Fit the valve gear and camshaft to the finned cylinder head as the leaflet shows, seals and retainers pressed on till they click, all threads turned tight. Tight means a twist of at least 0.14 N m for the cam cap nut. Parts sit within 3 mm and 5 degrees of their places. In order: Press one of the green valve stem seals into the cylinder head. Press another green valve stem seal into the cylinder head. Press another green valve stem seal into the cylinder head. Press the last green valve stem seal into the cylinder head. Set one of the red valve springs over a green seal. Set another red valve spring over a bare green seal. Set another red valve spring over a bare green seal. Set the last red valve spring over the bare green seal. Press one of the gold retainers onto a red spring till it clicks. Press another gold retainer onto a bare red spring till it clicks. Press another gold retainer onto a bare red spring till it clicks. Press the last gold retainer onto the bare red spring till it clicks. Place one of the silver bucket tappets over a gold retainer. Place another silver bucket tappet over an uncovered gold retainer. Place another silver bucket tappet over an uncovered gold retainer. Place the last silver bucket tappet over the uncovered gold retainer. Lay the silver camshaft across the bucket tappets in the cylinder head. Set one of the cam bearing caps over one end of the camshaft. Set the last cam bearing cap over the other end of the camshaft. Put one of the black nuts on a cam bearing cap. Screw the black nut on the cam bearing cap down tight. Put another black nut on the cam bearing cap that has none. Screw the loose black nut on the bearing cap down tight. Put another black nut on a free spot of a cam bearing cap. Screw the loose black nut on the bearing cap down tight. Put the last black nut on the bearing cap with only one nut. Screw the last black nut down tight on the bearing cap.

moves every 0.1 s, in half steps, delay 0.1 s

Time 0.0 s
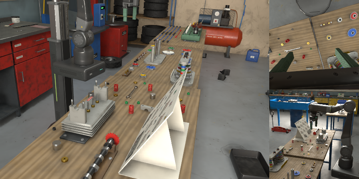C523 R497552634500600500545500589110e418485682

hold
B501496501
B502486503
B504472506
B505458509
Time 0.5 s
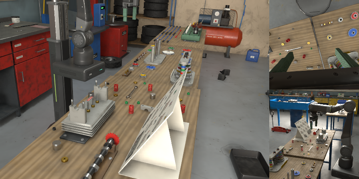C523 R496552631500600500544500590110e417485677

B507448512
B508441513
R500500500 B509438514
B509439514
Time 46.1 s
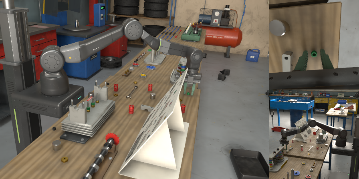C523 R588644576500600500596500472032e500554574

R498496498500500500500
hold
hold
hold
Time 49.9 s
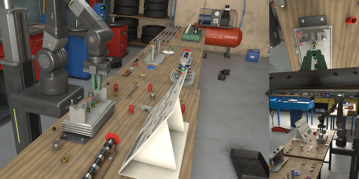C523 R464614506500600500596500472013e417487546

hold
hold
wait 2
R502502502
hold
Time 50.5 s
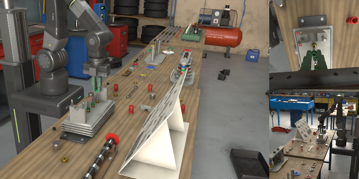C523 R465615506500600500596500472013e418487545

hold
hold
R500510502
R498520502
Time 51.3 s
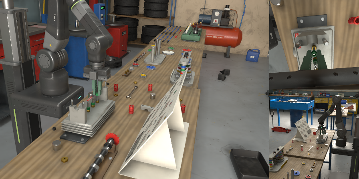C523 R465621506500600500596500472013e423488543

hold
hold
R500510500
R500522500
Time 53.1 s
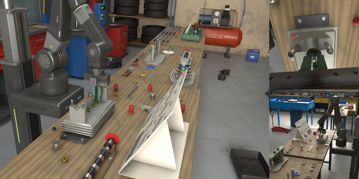C523 R465627506500600500596500472013e429490540

R500526500
R498526500
R502500498
hold
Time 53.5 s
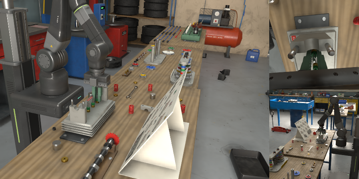C523 R465627506500600500596500472013e430490540

hold
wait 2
R500498500
R500496500
hold
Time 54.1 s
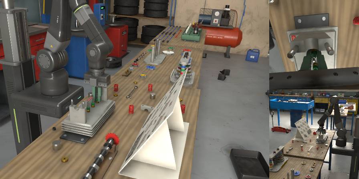C523 R465627506500600500596500472013e430490540

hold
hold
R500498500498500500510
R500498500498500500507
hold
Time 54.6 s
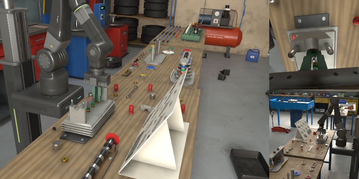C523 R465627506500600500596500472013e429490540

hold
hold
hold
R500496502
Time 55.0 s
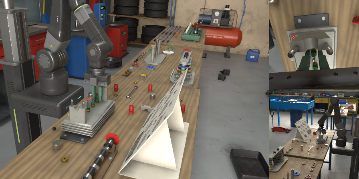C523 R465627506500600500596500472020e429490540

R500488502
R498482502
R498480500
R500486500
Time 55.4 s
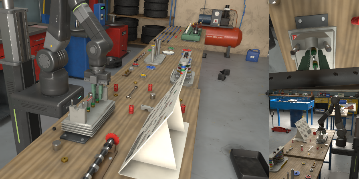C523 R465623506500600500596500472020e426489542

hold
hold
R498500500500500500490
hold
hold
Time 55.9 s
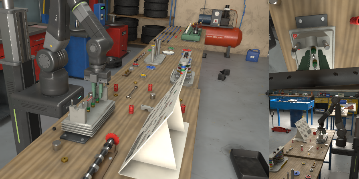C523 R465623506500600500596500472020e426488542

R500498502
hold
hold
hold
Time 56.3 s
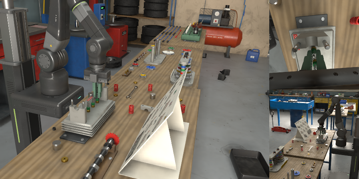C523 R465622506500600500596500472010e425488542

R500510500
R500520500
R500526500
R500524500
R500526500
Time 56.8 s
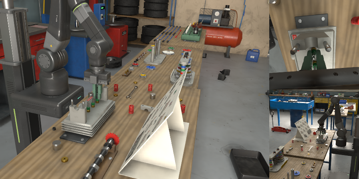C523 R465624506500600499596500472010e428489541

R500522500
R500508500
R500494500
R498490500
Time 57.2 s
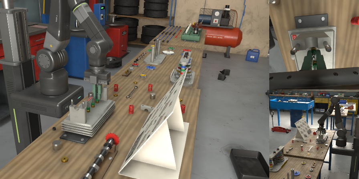C523 R465624506500600499596500472010e427489541

hold
R500496502
hold
R500496500
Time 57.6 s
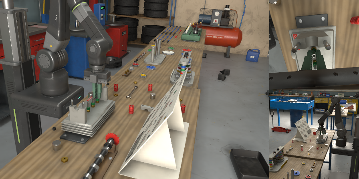C523 R465623506500600500596500472010e426489542

R500478500
R502456500500500498534
R510430504
R522408505
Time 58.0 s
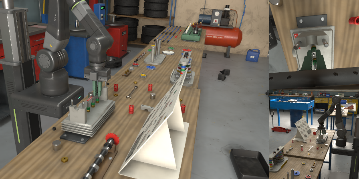C523 R465619506500600500596500472010e422487544

R540404511
R560416512
R581458518
R593504519
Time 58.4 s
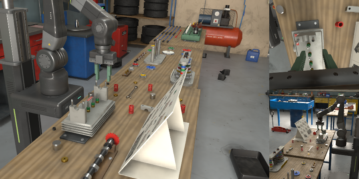C523 R475599508501600499596499472044e414486549

R591546519
R580572516
R572584516
R568588514
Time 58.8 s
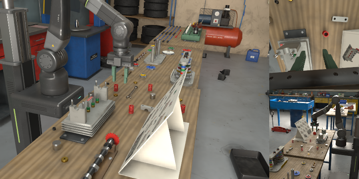C523 R494609512500600499596500472044e435491545

R554584512
R536576509
R518560503
R504546500
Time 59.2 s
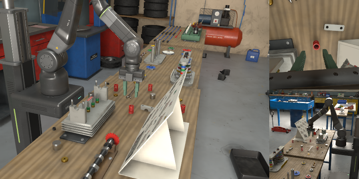C523 R504626514500600500596500472044e452498542

R498526500
R498508500500500500500
hold
hold
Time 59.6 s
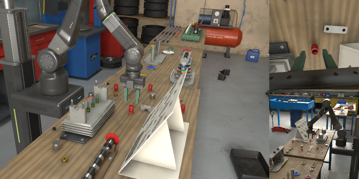C523 R505631514500600500596500472044e454499542

hold
hold
R496498502
hold
R496498500
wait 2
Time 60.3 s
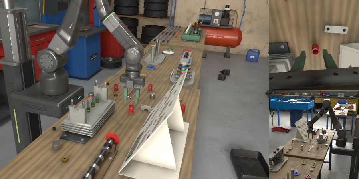C523 R504631514500600500596500472044e454499542

hold
R500510496
R502522492
R502530492
R500530496
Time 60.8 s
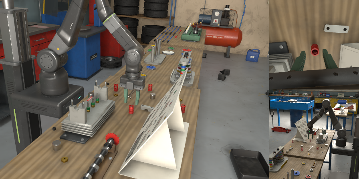C523 R505634513500600500596500472044e457501540

R498530500
R498526500
R498514500
hold
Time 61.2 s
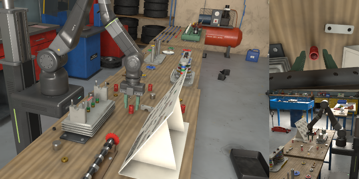C523 R505640513500600500596500472044e461504539

hold
R498498500502500500460
R498498500502500500460
R498500500500500500460
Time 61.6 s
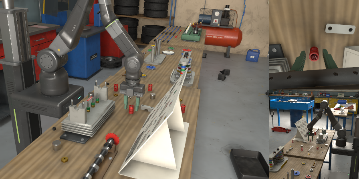C523 R505640513500600500596500472044e461504539

R498498502498500500462
hold
hold
hold
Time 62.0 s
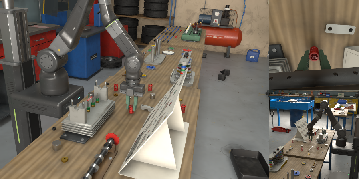C523 R505640513500600500596500472024e461504540

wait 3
R498480500
R496460498
R484438486
R467428473
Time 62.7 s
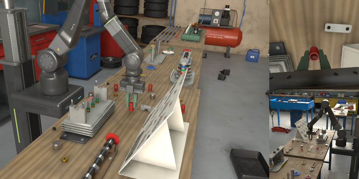C523 R504633512500600500596500472024e455500540

R445434458
R428448444
R420456438
R420458436
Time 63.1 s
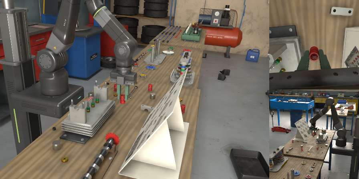C523 R490621501500600500596500472024e440493538

R420458438
R420458438
R420456438
R420456436
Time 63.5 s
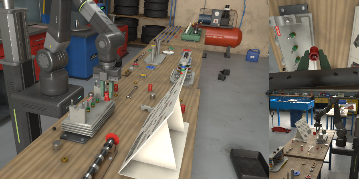C523 R475613489500600500596500472024e430490537

R422458436
R424464438
R437486450
R455512463
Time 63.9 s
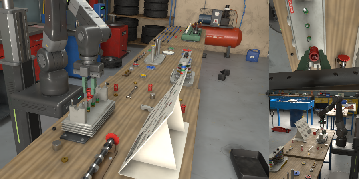C523 R458605475501600500596500472024e419488536

R477532481
R492536494
R498524500
R500508502
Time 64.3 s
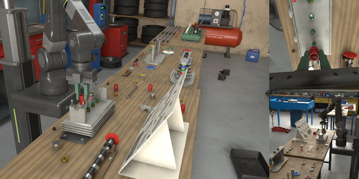C523 R455611472500600500596500472024e421489532

hold
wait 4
R502500502
hold
hold
